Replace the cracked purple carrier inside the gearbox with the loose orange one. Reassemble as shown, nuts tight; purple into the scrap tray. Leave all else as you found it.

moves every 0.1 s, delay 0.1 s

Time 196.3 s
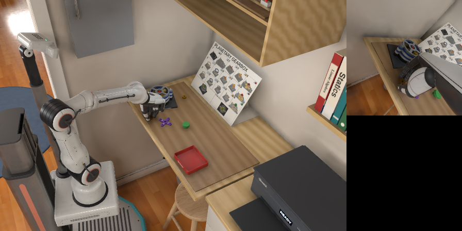C541 R472804590500600499551501586016t521546677i534584678m509585678r486559581l469559573e395709485

R499474510500493500500
R497471517500488500500
R497472522500485500500
R497473523500483500500
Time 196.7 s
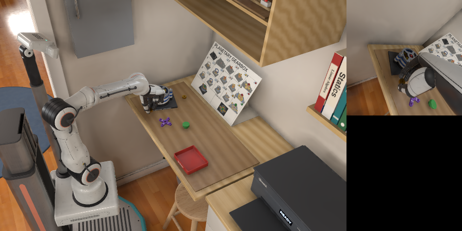C541 R471793596501600499540501592016t521546677i534584678m509585678r486561579l469560572e396709486

R497475523500483501500
R497477523501484501500
R497483524501484501500
R497488524501483501500
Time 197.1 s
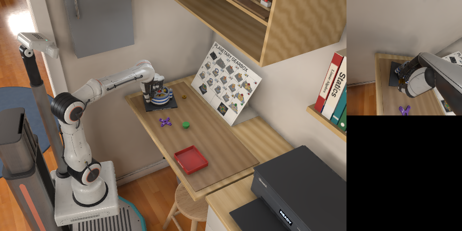C541 R470783607501600499515501599016t521546677i534584678m509585678r486561579l469560572e403708494

R497492523501483501500
R497493522501484501500
R496495521501485501500
R497497518501487501500
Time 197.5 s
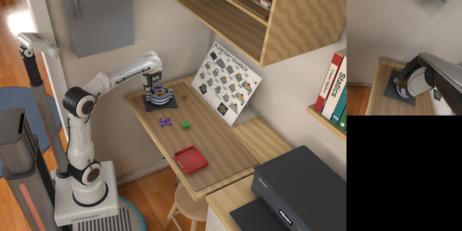C541 R468779617500600499489501599016t521546677i534584678m509585678r486561579l469560572e411709504

R498501513500491500500
R499506507500495500500
R499505502
hold
